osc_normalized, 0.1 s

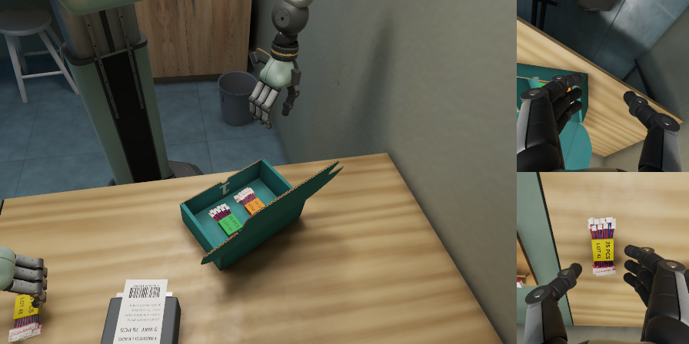R 464 -442 874, 0 -1 -100, 35 94 -1, 61, tips 0 -40 145, 23 38 146, 0 39 147, -23 38 146. L 426 200 953, 13 -14 -98, 0 99 -14, 60, tips 0 40 145, 23 -38 146, 0 -38 147, -23 -38 146. Base. Camera 868 -277 1515, -44 45 -77, 63 77 9

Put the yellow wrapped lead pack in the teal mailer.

[-0.007, 0.009, -0.058, -0.001, 0.002, -0.015, 0.08, 0.000, 0.015, 0.000, 0.000, -0.015, 0.000, 0.000, -0.018, -0.002, 0.000, -0.007, 0.000, 0.000, 0.000, 0.000, 0.000, 0.000, 0.000, 0.05, 0.000, 0.000, 0.000, 0.000, 0.000, 0.000, 0.000, 0.000, 0.000, 0.000, 0.000, 0.000, 0.000, 0.000, 0.000]
